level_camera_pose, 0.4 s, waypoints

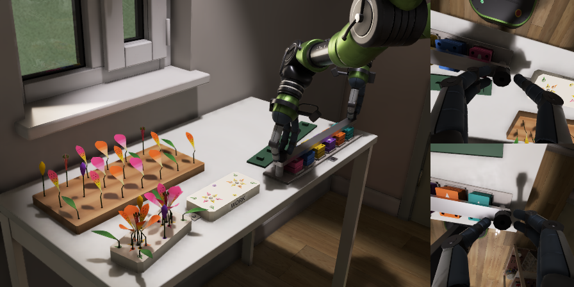R 443 532 1390, 0 100 1, 41 -1 91, 38, tips 0 -28 146, 12 27 146, -12 27 146. L 187 533 1095, -1 100 1, -53 1 -85, 38, tips 0 29 145, 12 -27 146, -12 -27 147. Base. Camera 608, 2 43 90, 100 -4 0
R611633598500600501541499591038t500500500i500500500m500500500 L547633524499600501447501415038t500500500i500500500m500500500 B500500500

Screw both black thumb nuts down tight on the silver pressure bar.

R611633597500600500438500578039i500499500 L547633524500600500551501414039 B501500500
